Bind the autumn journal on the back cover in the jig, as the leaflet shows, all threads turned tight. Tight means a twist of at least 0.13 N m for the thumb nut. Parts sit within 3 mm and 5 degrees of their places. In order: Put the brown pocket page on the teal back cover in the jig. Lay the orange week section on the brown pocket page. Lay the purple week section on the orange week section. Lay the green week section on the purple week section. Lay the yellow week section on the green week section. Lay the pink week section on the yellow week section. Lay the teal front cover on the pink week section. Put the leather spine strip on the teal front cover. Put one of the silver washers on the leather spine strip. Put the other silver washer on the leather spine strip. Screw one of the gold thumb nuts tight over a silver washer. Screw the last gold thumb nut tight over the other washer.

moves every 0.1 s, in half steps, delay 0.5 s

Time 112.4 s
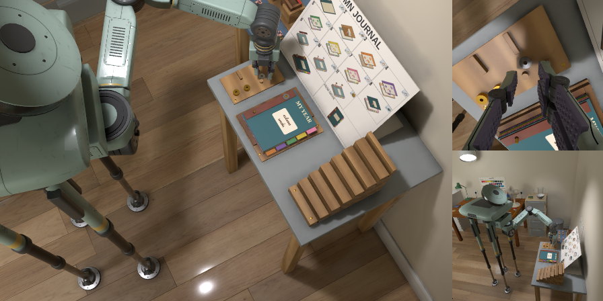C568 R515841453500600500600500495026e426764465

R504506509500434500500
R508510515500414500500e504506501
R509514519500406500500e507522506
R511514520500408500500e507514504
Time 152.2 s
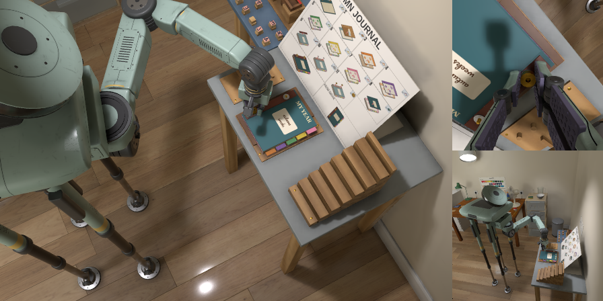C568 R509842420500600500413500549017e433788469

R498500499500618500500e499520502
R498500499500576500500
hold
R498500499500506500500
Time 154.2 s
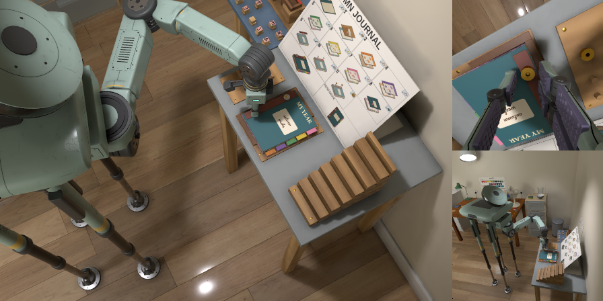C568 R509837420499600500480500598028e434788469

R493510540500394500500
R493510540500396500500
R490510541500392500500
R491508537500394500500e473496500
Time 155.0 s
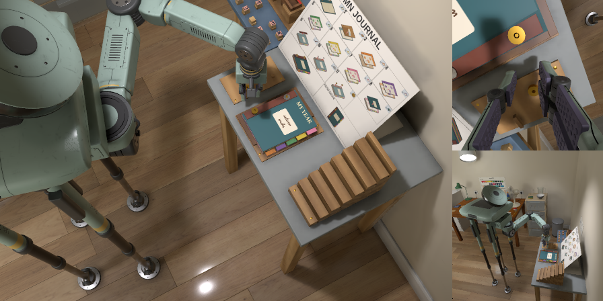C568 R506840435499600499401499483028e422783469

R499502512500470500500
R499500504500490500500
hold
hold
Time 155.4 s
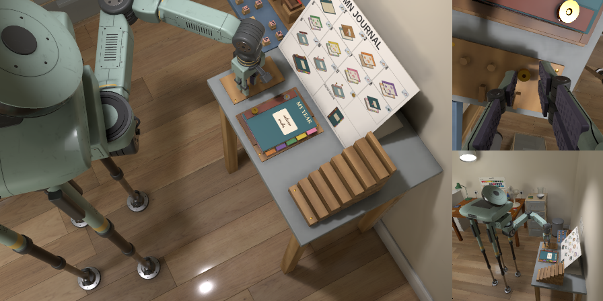C568 R504842442499600500435500424028e418782469

R500518500
R498534499502500499500
R499538498
R501528498
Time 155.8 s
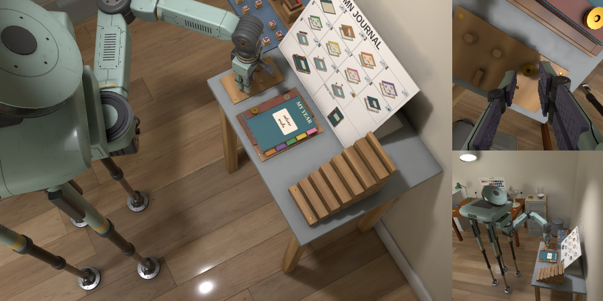C568 R504842443500600499446499416028e417781469

R500516500
hold
hold
R500500500500500500472
hold
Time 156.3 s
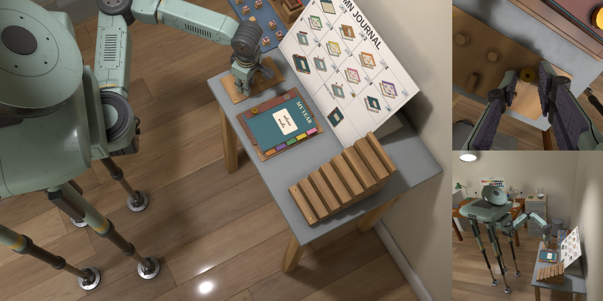C568 R504848443500600501446501416028e417784470

hold
hold
hold
hold
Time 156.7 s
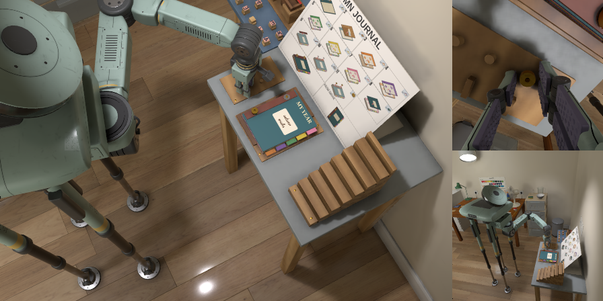C568 R503849443500600501446501416028e417785470

hold
hold
hold
hold
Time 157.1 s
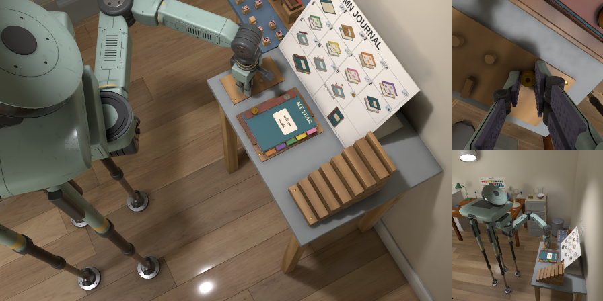C568 R504849443500600501446501416018e417785470

R500478500500486500500
R500456500500468500500
R500446500500440500500
R502450499498414499500
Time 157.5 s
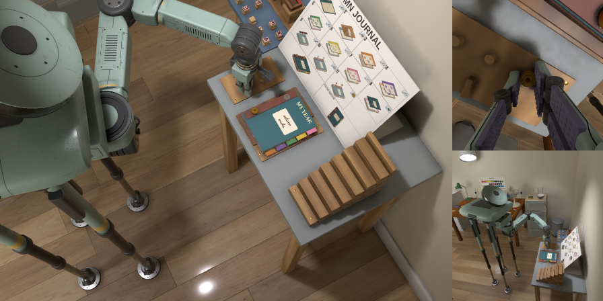C568 R504849443500600501446501416017e417785470

R509460496498400499500
R519466493500394500500
R531476488500392500500
R540486485500394500500
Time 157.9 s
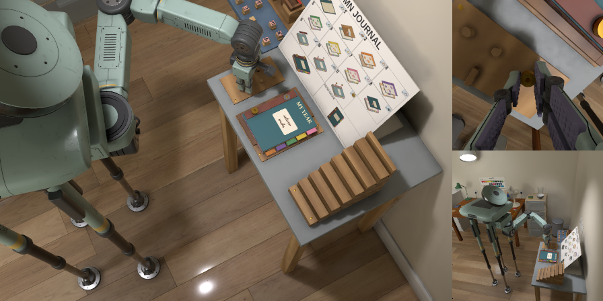C568 R504842443500600501468501405017e417780469

R544494484500394500500e548480493
R547496482501394498500e548480491
R549496481499392498500
R549494481501392498500
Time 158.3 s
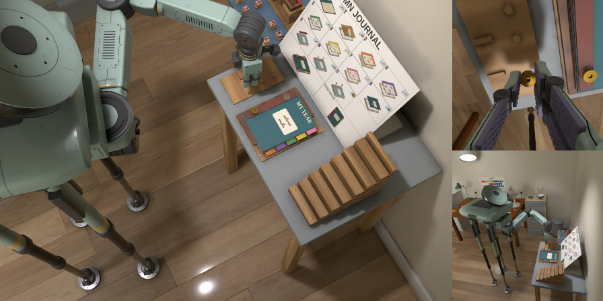C568 R507835442500600500540500408017e420772468

R549496483500394500500
R547496482500394500500e550492487
R545496482499396498500e544508492
R545494482499400498500e543502490
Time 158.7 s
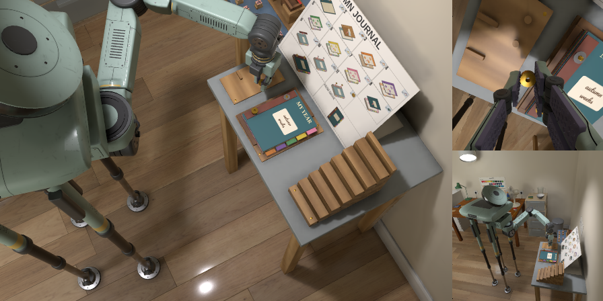C568 R517834438500600500593500463017e431767466

R537496486500418500500e535490487
R526498491500440500500
R514498496501468498500
R504500499501490498500
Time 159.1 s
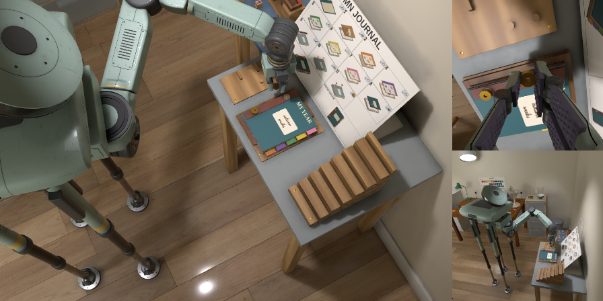C568 R527833434500600500593500538017e441765463

R500500500
hold
R500502500
R500516500
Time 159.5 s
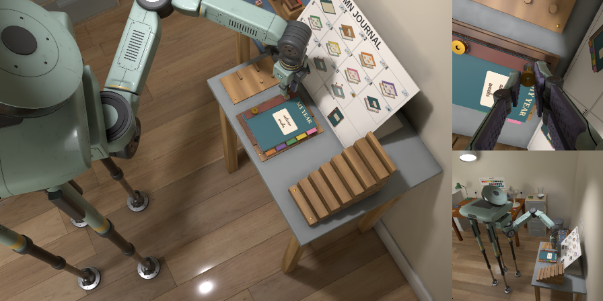C568 R533832432500600500567500574017e447763460

R501532498
R501538498
R501534498
R500524500
R500518500
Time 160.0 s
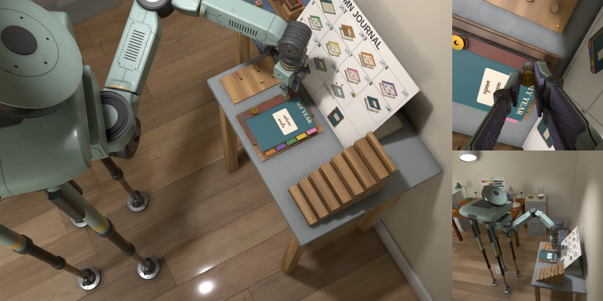C568 R533833432501600500567499575017e447763460

hold
R500504500
hold
hold
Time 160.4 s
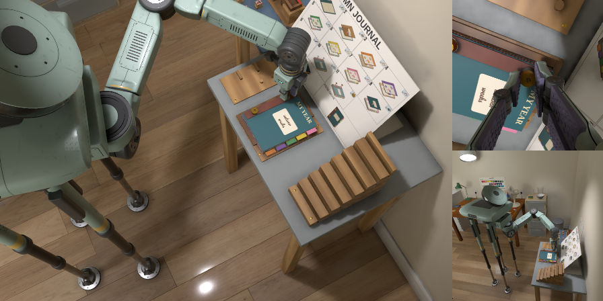C568 R533840432500600500567499574017e448766461

R500502500500548500500
R500502500499598502500
R500502500499620502500
R500502500500624500500
R500502500500626500500e498528508
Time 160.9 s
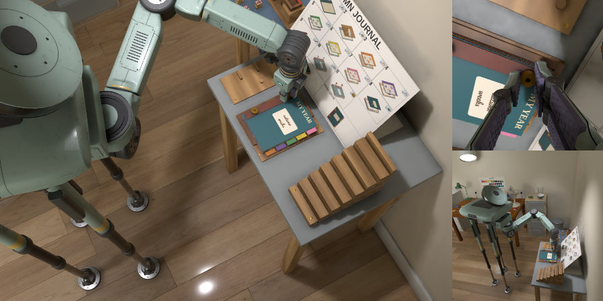C568 R533841432501600501567499574017e448766461

R500502500502626501500
R500502500502624501500
R500502500500622500500
R500502500500624500500
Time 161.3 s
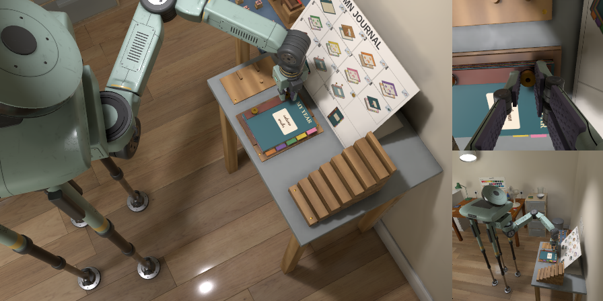C568 R533841432500600500598500518017e448771462

R500502500502624501500
R500502500502624501500
R500502500502622501500e503524503
R500502500502622501500
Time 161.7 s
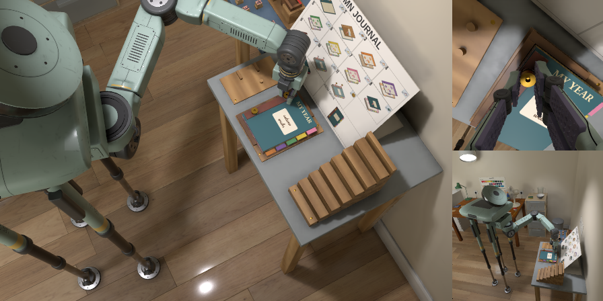C568 R533841432501600500576500435017e448775464

R500502500502624501500
R500502500502624501500
R501502498502626501500
R501502498502624501500
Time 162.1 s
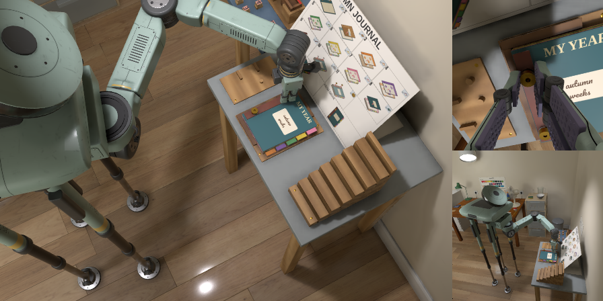C568 R533841432501600500497500400017e448779464

R501502498502624501500
R501502498500622500500
R500502500500624500500
R500502500502624501500
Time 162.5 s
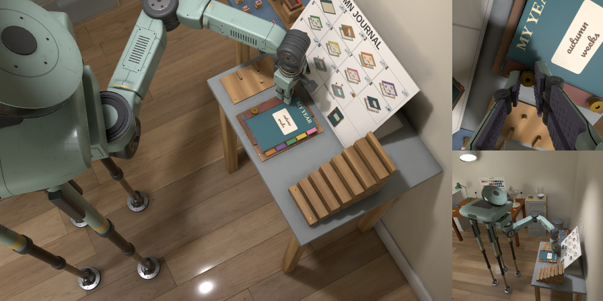C568 R533841432501600500421501439017e448782465

R498502499502624501500
R499502498502624501500
R498502499501622502500e502514501
R498502499501622502500
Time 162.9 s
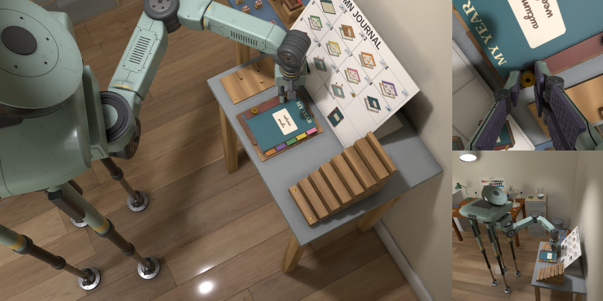C568 R533841432501600500403501522017e449784465

R498502499502616501500
R498502499500574500500
hold
hold
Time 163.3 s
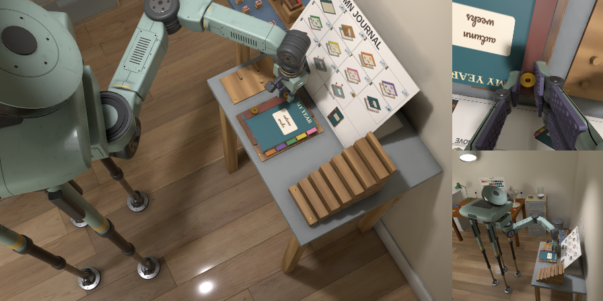C568 R533841432501600500456500590017e449786465

hold
R500502500499450502510
R500502500499402502500
R500502500500376500500
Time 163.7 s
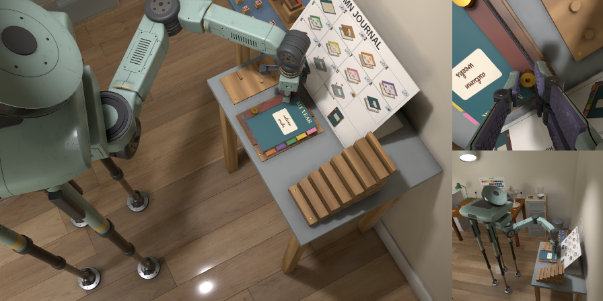C568 R533841432501600500520500598017e449788465

R500500500500374500500
R500498500500374500500e500498500
R500498500500374500500
R500500500500376500500
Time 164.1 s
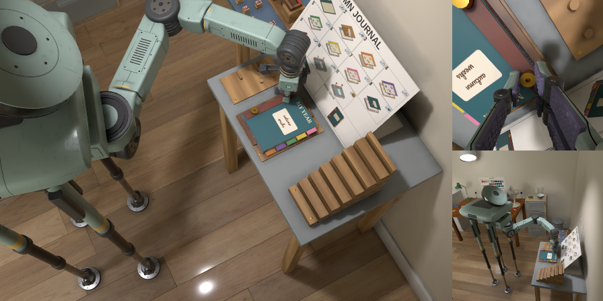C568 R533842432500600500498500600018e449787465

R499500502500376500500
R501500502501376498500
R500500500499376498500
R500500500498376499500
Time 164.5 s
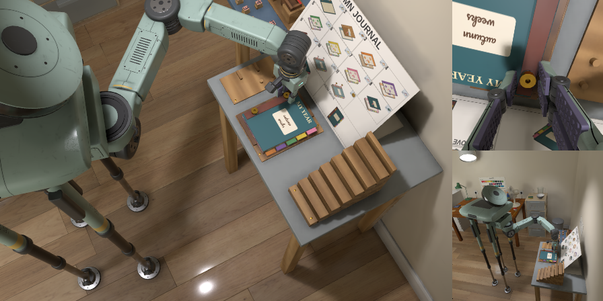C568 R533842432500600500421500561027e449786465

R500500500500374500500
R500500500500376500500
R498500499500378500500
R498500501500376500500
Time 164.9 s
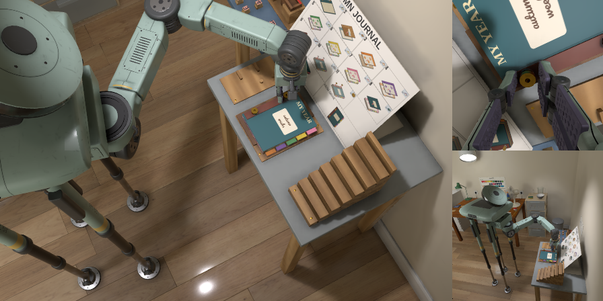C568 R533842432500600501403500476027e449783465

R500500500501374498500
R500500500499376498500e496488499
R500498500498378499500
R500500500498378499500
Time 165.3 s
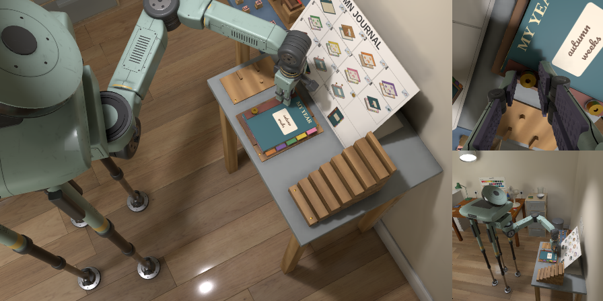C568 R533842432500600500458500409027e449780464

R500500500500376500500
R500500500500374500500e501484496
R500498500500376500500
R498500499498378499500
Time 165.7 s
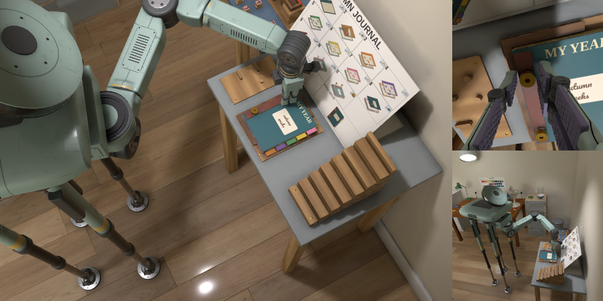C568 R533842432501600500545500411027e448777464

R501500498500392500473
R500500500500478500500
R500500500500566500500
R500500500500614500500
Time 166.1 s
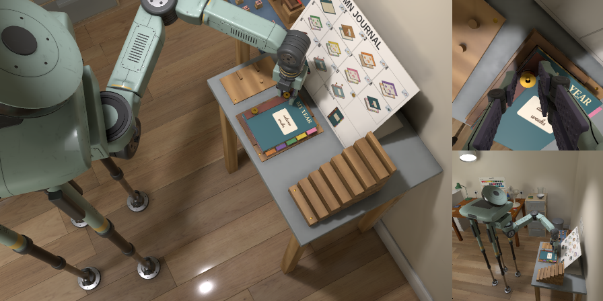C568 R533842432500600500598500479027e448773463

R500500500500624500500
R500500500500624500500
R500500500500622500500e503528505
R500500500500626500500
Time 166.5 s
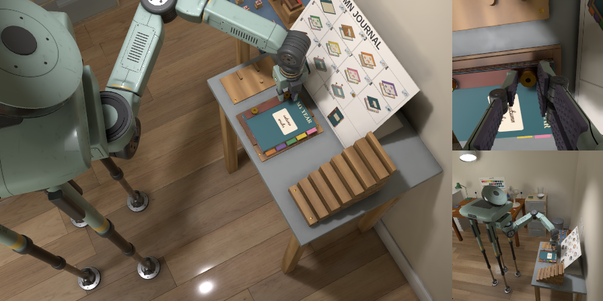C568 R533842432500600500598500522018e448771463

R500500500502624501500
R500500500502626501500
R500500500502624501500
R500500500502624501500
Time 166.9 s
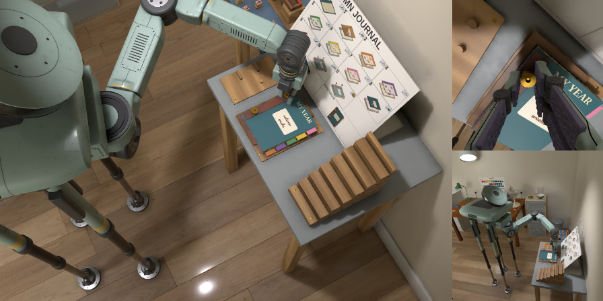C568 R533842432500600500579500438017e448776464

R500500500502624501500
R500500500502624501500
R501500498502626501500
R501500498502624501500
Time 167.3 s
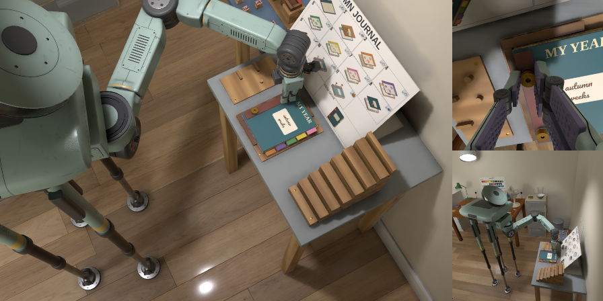C568 R533842432501600500501500400017e448780464

R501500498500624500500
R500500500500624500500
R498500499500622500500
R498500499502622501500e499516502
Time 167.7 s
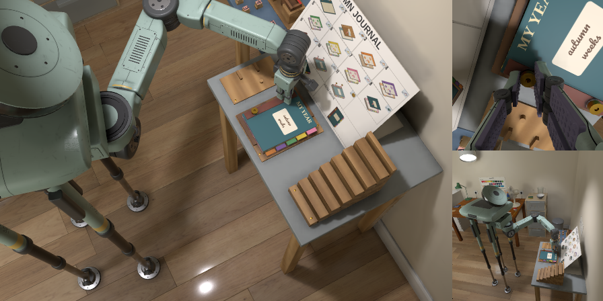C568 R533842432500600500422500437017e449782465

R498500499502624501500
R501500498500626500500
R501500498499626502500
R500500500502626501500
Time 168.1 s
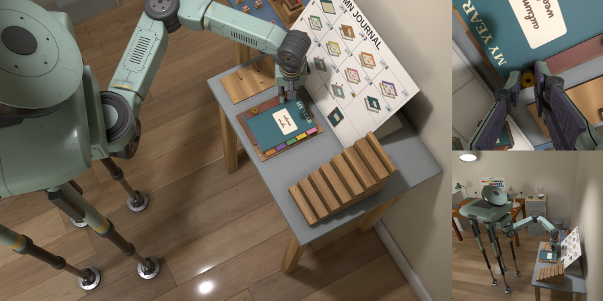C568 R533842432500600500402500522017e449784465

R500500500502616501500
R500500500502574501500
hold
hold
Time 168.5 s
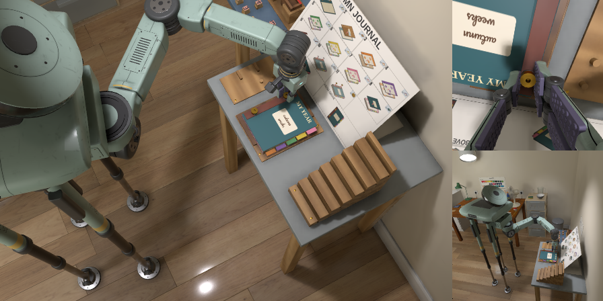C568 R533842432501600500455500590017e449787465

hold
R500500500500450500510
R500500500500400500500
R500500500500380500500e502496499
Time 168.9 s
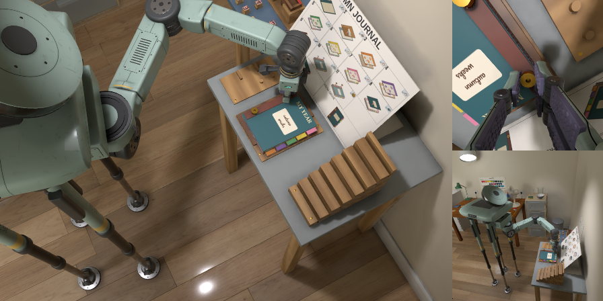C568 R533842432500600500520500598017e449788465

R500500500500378500500
R500500500500378500500
R499500502500374500500
R500500500500376500500
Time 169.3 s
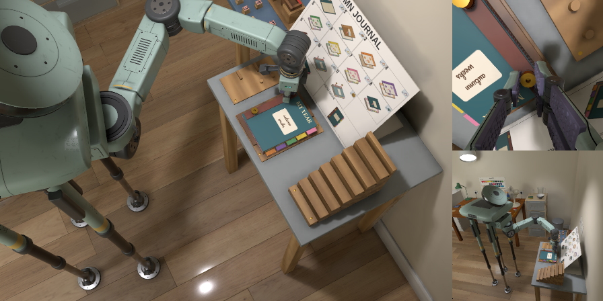C568 R533842432500600500497500600020e449787465

R502500501500376500500
R500500500500376500500
R499500502499378498500e496494501
R500500500499376498500
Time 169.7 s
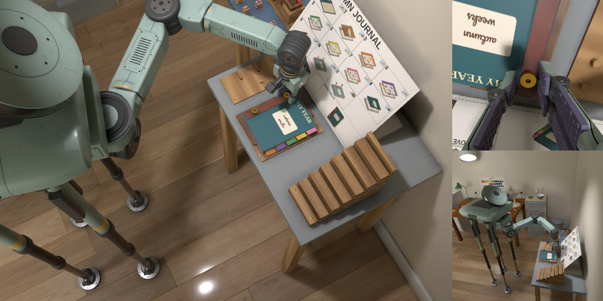C568 R533842432500600500421500561027e449785465

R500500500500374500500
R500500500500376500500
R500500500500376500500
R498500501500374500500e498492499
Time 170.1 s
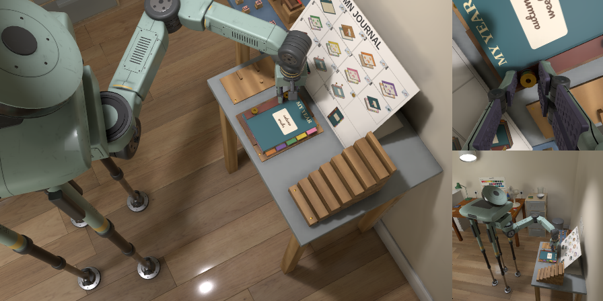C568 R533842432500600501403500476027e449783465

R500500500498376499500
R500500500499376498500
R500500500500378500500
R498500499500378500500
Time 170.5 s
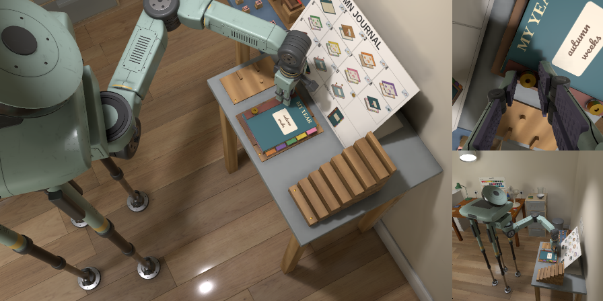C568 R533842432500600501458501409027e449780464

R500500500500378500500
R498500499500376500500
R500498500500376500500
R501500498498376499500e501486496
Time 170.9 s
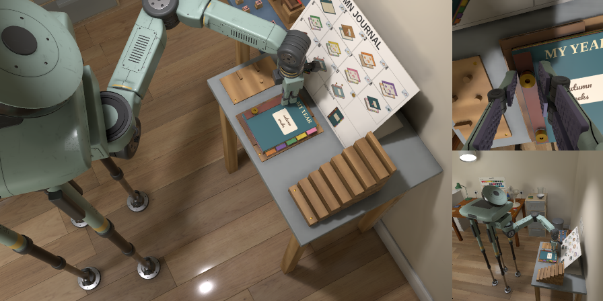C568 R533842432501600500545500411027e448777464

R501500498498394499473
R500500500500474500500
R499500502502566501500
R500500500500614500500
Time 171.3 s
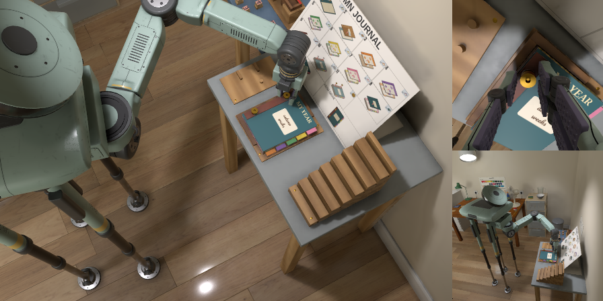C568 R533842432500600501598500480027e448773463

R500500500500622500500
R500500500500622500500
R500500500500622500500
R500500500500626500500
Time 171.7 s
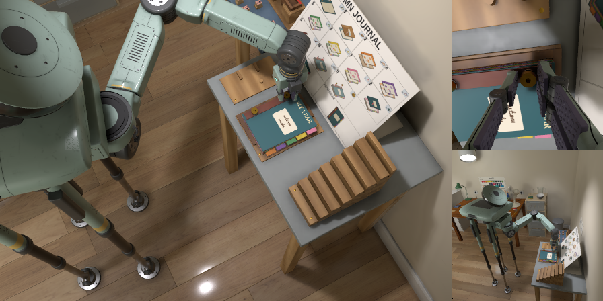C568 R533842432500600500598500521018e448772463

R500500500500624500500
R500500500502622501500
R500500500502626501500
R500502500502626501500e506522502
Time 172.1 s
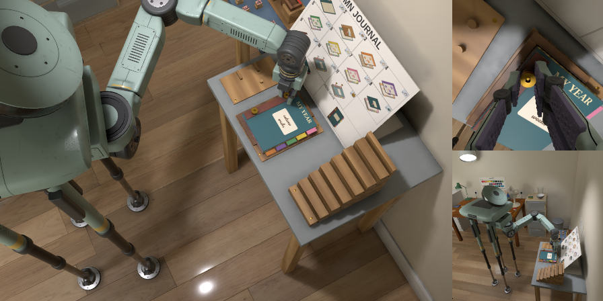C568 R533842432500600500579500438017e448776464

R500500500502626501500
R500500500500626500500
R500500500502624501500
R501500498502622501500
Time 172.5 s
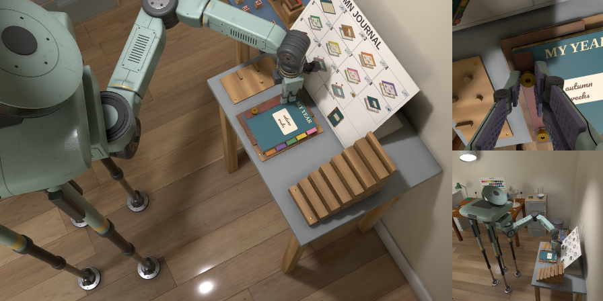C568 R533842432500600500502500400017e448779464

R501502498500624500500
R501502498500624500500
R500502500500626500500
R500502500502624501500
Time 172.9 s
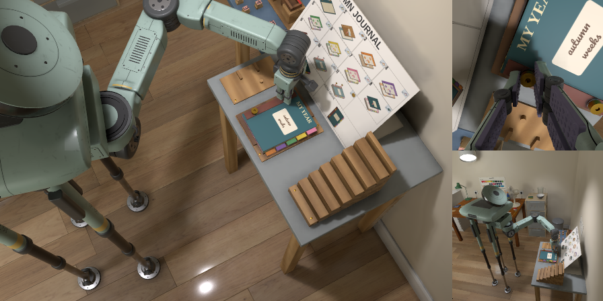C568 R533842432500600500422500437017e448783465

R500502500502626501500
R500502500502622501500e502516501
R500502500500624500500
R500502500502622501500
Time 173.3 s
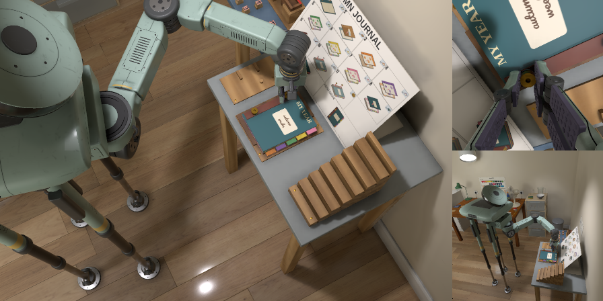C568 R533842432500600500402500521017e449785465

R500502500502614501500
R500502500502572501500
R500502500500528500500
hold
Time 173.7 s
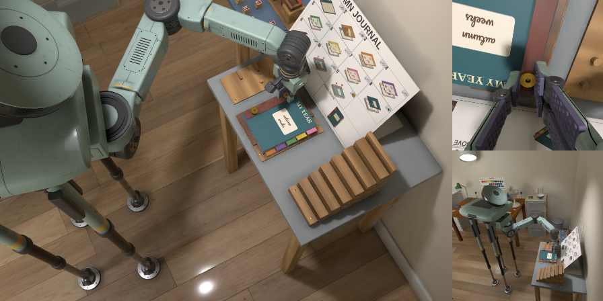C568 R533842432501600500456500590017e449787465

hold
R500500500500448500510
R500500500500400500500
R500500500500376500500
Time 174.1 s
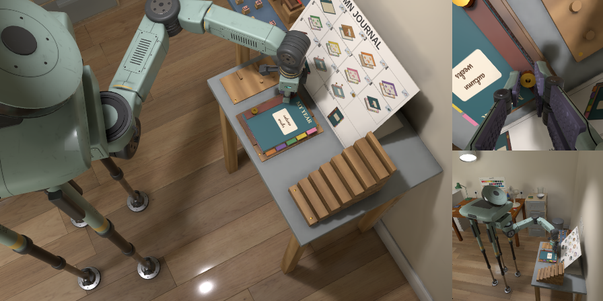C568 R533842432501600500520500598017e449788465

R500500500500374500500
R500500500498374499500
R502500501498376499500e500498500
R501498502500376500500
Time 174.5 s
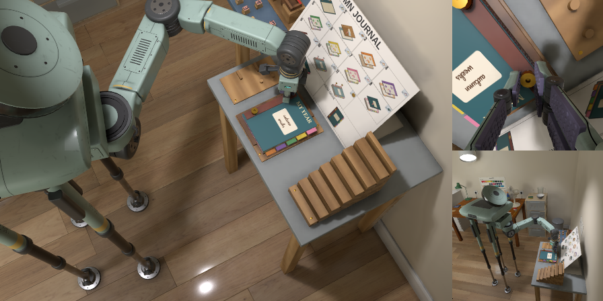C568 R533842432501600500498500600019e449787465

R500500500500374500500
R500500500500374500500
R500500500498376499500
R500500500500378500500
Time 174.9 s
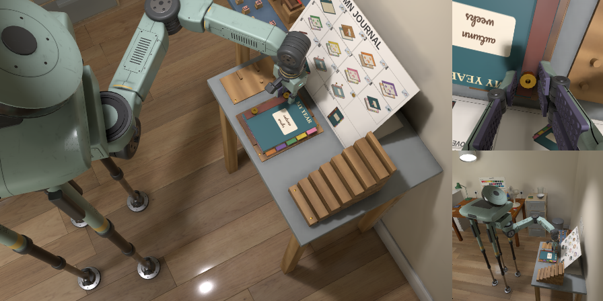C568 R533842432500600500421500561027e449785465

R498500499500376500500
R500498500501378498500e496494501
R499500502501378498500
R499500502500376500500
